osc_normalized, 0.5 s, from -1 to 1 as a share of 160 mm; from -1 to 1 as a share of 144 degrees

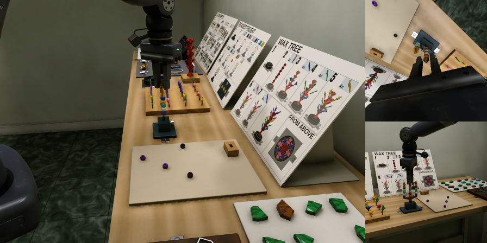R 572 64 155, 0 0 -100, -34 94 0, 21. Base. Camera 102 -608 420, 57 70 -43, 77 -63 -1

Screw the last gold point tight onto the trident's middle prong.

[0.001, 0.002, 0.183, 0.000, 0.000, 0.000, 0.61, 0.000, 0.000, 0.000]
